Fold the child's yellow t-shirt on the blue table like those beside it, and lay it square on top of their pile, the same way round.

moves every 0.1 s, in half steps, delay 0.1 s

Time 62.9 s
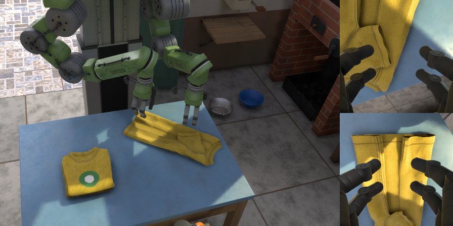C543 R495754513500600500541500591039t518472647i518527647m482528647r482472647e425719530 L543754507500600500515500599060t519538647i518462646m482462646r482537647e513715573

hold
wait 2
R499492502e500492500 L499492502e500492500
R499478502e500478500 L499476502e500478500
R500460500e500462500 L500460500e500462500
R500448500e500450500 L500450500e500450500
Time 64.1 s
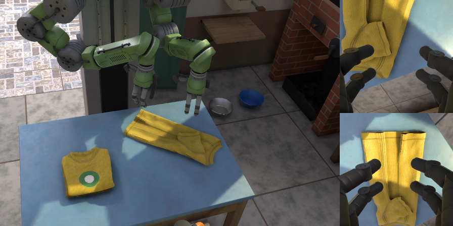C543 R495738513500600500541500591039t518472647i518527647m482528647r482472647e425703530 L543738507499600500515500599060t519538647i518462646m482462646r482537647e513700573

R500466500e497466500 L499468502e500466503
Re497482500 L500482500e500480503
Re497494500 Le500492500
hold
hold
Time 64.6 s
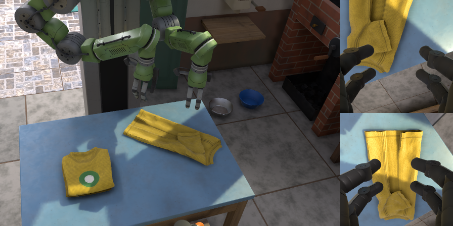C543 R495732513500600500541500591039t518472647i518527647m482528647r482472647e425696530 L543731507500600500515500599060t519538647i518462646m482462646r482537647e513693573

L499500502
Rt500502500i500498500m500498500r500502500 Lt500498500i500502500m500502500r500498500
R497500500500496500500t500504499i500494498m500494499r500505499 L495502504500504500500t500492500i500507500m500507500r500493500
R496504499500490500500t500501500i500498500m500499500r500501500 L488504506500510500500t500488500i500512500m500512500r500488500
R494510495500484500500t500504499i500494499m500494499r500506499 L481508509500518500500t500498500i500503500m500503500r500496500
R492514494500480500500t500500501i500501500m500501500r500500501 L477514511500524500500t500488497i500518496m500518496r500482496
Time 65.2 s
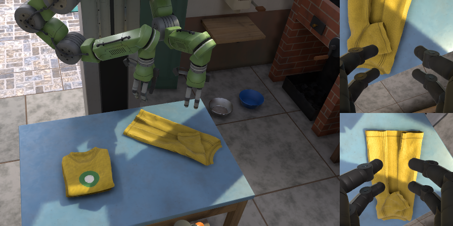C543 R495732513500600501536500593033t518475646i518524646m482525646r482475646e425696530 L542732508500600500520500598043t519529647i518470647m482470647r482530647e512693574

R490514493501476498500i500501500 L473516513498530499500t500496500i500503500m500503500r500497500
R490516493500474497500 L469518515498532499500t500492498i500509498m500509498r500490498
R490518493498472499500r500499500 L468518516500532500500t500502501i500497502m500497502r500504502
R490518493500472500500 L469518515500532500500r500503501
R490518493500472500500 L469518515500532500500
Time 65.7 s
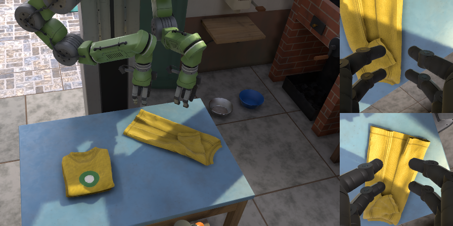C543 R492737511501600500514500599033t518475647i518524646m482525646r482475647e422699531 L534737511500600500546500589030t519523646i518477646m482477646r482522646e511697580

R491516491500474500500e488498503 L471518513500532500500
R490516493500474500500 L469518515500532500500
R490518493501472498500 L469518515499532502500
R490518493500472497500 L469518515499532502500
R493518493498474499500 L471518513500532500500
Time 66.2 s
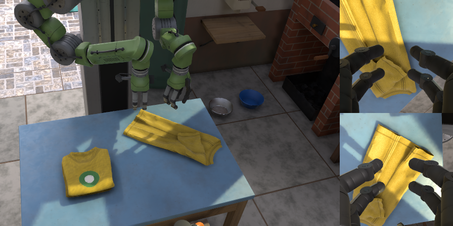C543 R490742509501600501489499599033t518475647i518524646m482525646r482475647e419699532 L527741515500600499570501572034t519525646i518475647m482475647r482525647e511701587

R493518493500474500500 L471518513500532500500
R491518491500472500500 L469518515500532500500
R490518493501472498500 L469518515500532500500
R490516493501472498500 L469518515500532500500
R491516491498472499500 L471518513500532500500
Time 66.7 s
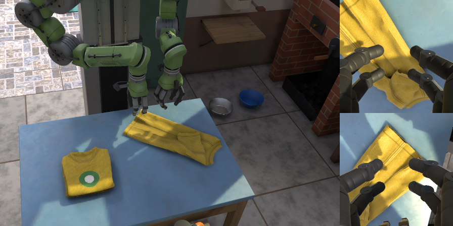C543 R488747507501600502465499594033t518475647i518524646m482525646r482475647e417700533 L519746518500600498588500548034t519525646i518475647m482475647r482525647e514704593

R491518491498474499500 L471518513499532502500
R490518493500474500500 L471518513499532502500
R490518493500472500500 L469518515500532500500
R490518493500472500500 L469518515498532499500
R490518493501472498500 L469518515498532499500
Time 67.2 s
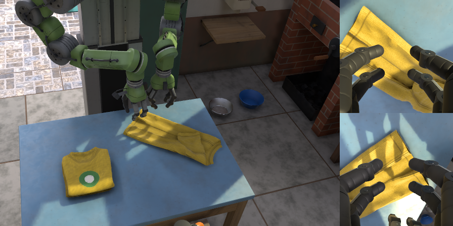C543 R486751505501600502443499582033t518475647i518524646m482525646r482475647e416701534 L511751522500600498598500521034t519525646i518475647m482475647r482525647e519706597

R491518491501472498500 L471518513500532500500
R491518491498474499500 L471518513500532500500
R491518491498474499500 L471518513500532500500
R491516491500472500500 L469518515499532502500
R490516493501472498500 L469518515499532502500
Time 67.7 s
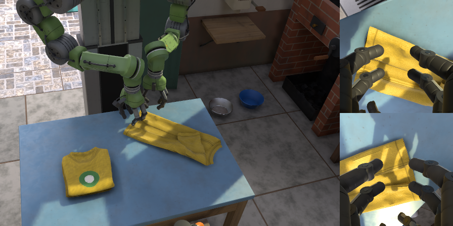C543 R484756503501600503424499565033t518475647i518524646m482525646r482475647e414701535 L503756526500600497600500492034t519525646i518475647m482475647r482525647e526707599

R491518491500474497500 L469518515500532500500
R492518494500474500500 L471518513500530500500
R493516493500476500500 L473516513500528500500
R492512494500480500500 L480512510500522500500
R494510495500486500500 L483510507499516502500
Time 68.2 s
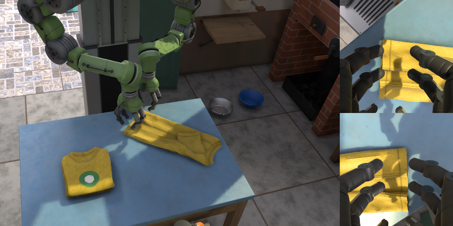C543 R482761501501600503411500546033t518475647i518524646m482525646r482475647e414702536 L496761529499600497594499465034t519525646i518475647m482475647r482525647e533709598

R497504498500492500500 L489506505499510502500
hold
R500500500
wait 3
L498500499
Le495522494
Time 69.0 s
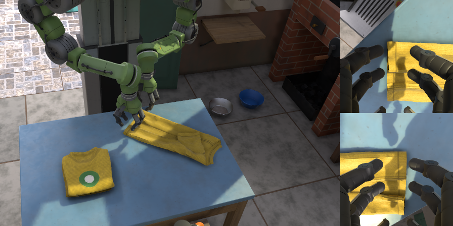C543 R481762500501600504409500541033t518475647i518524646m482525646r482475647e414702536 L494762530498600496591500459034t519525646i518475647m482475647r482525647e535709597

R498500499
Le496516495
hold
hold
R500504500 L501504498
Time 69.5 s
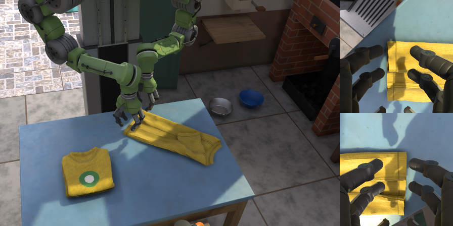C543 R481762500501600504409500541033t518475647i518524646m482525646r482475647e414702536 L494762530498600496591500460034t519525646i518475647m482475647r482525647e535711597

R502508501 L501508498
R502514501e500516500 L501514496e499500502
R502518501e500518500 L501518496e497502500
R503522500e500508500 L502522497e497508500
R504524501 L502522497
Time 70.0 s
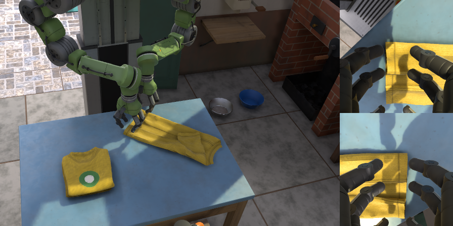C543 R481764500501600504409500541033t518475647i518524646m482525646r482475647e414704536 L495765529499600497591500460034t519525646i518475647m482475647r482525647e534711597

R503524502 L502524497
R503522502 L502524497
R502522501 L502522497
R503520500 L502518497
R502516501 L501516498
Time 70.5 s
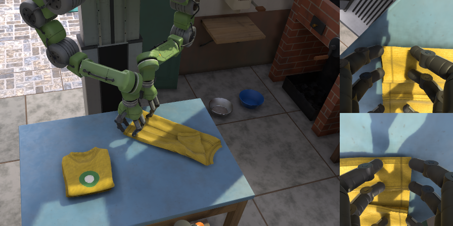C543 R482771500501600504409499541033t518475647i518524646m482525646r482475647e414706535 L495771528499600496591500460034t519525646i518475647m482475647r482525647e533713597

R500512500 L501512498
R500506500
L500502500
Rt500500499
hold
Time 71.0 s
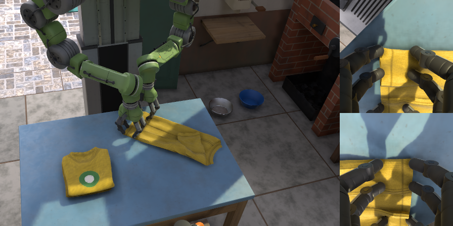C543 R483773500501600503409500541033t518475646i518525646m482525646r482476646e415707535 L496773528499600496591500460034t519525646i518475647m482475647r482524646e533713598

Rt500504499i500498500m500498500r500502500 Lt500498501i500503500m500503500r500498501
R501502498t500504500i500496500m500496500r500505500 L501502498t500495500i500506500m500505500r500496500
R504502498 L504502498t500495500m500505500r500496500
R504502498t500504500i500496500m500496500r500504500 L504502498t500494500i500506500m500505500r500495500
R504502498t500504500i500496500m500496500r500505500 L506502499t500495500i500506500m500505500
R504502498t500504500i500496500m500496500 L507502497t500494500i500506500m500505500r500496501
R504502498t500504500i500496500m500496500r500504500 Lt500494500i500506500m500505500r500496501
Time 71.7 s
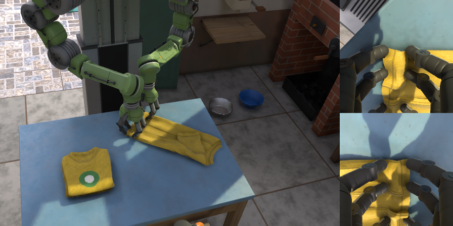C543 R484773500501600503409500541022t518481646i518520646m482521646r482481646e416707535 L497773527498600496591500460020t519518647i518483647m482481647r482519646e532714598

R504504498t500504500i500496500m500496500r500504500 L504502498t500494500i500506500m500505500r500496501
R504502498t500504500i500496500m500496500r500504500 L506502499t500494500i500506500m500506500r500495500
R504502498t500504500m500496500r500504500 L507504497t500494500i500506500m500506500r500494500
R504502498t500504500i500496500m500496500r500504500 L507504497t500494500i500507500m500506500r500494500
R504502498t500504500m500496500r500504500 Lt500494499i500507499m500507499r500495500
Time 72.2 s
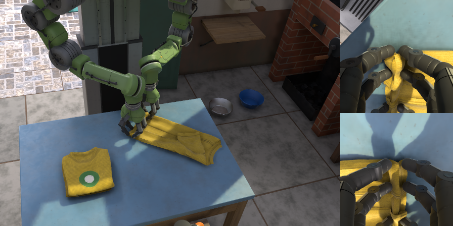C543 R485773499501600503409500541011t518487646i518515646m482516646r482487646e417707534 L498773527498600496591500460003t519509647i518491647m482488647r482513647e531714599

R504502498t500504500i500496500m500496500r500504500 L506504499t500494499i500507499m500507499r500494500
Rt500504500i500496500m500495500r500504500 Lt500494500i500506499m500503499r500494500
Rt500504500i500496500m500495500r500504500 L503504500r500493500
R498504499t500504500i500496500m500494499r500505500 Lt500492496i500513494m500514494r500489495
R498504499t500505500i500495500m500493499r500506500 Lt500479487i500532481m500532483r500472483
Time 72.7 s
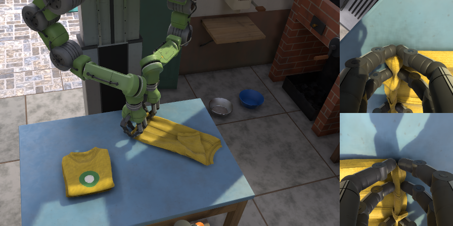C543 R486773499501600503409500541001t518493647i518510647m482513647r482491647e418707533 L499773526498600496591500460000t519504648i518493649m482488648r482508648e530714599

Rt500505500m500498499 Lt500469479i500545466m500545469r500459470
Rt500506499i500493499r500502499 Lt500467476i500547461m500548464r500456465
Rt500509496i500487495m500486495r500513495 Lt500468477m500547465r500456466
Rt500521488i500470483m500469484r500529483
Rt500531478i500457469m500456470r500542469
Rt500533476i500455465m500454466r500544465
Ri500455466m500455467
Rt500532477
R497504500500500500500r500544466
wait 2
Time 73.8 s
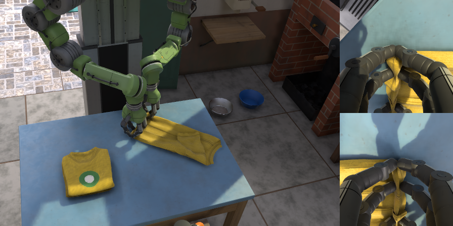C543 R486773499502600503409500541000t518495647i518509647m482512647r482493647e418707533 L499773526498600496591500460000t519503647i518494648m482490647r482508647e530714599

hold
Ri500456468
hold
hold
hold
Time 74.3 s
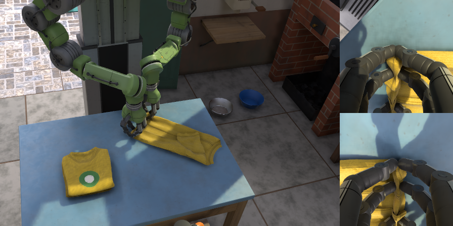C543 R486773499502600503409500541000t518496647i518510646m482512647r482493647e418707533 L499773526498600496591500459000t519503647i518494648m482490647r482508647e530714599

hold
Rt500530479i500458469
Rt500529480
hold
R498502499 L500502500
R498496499 L499496502
R501488498 L499490502
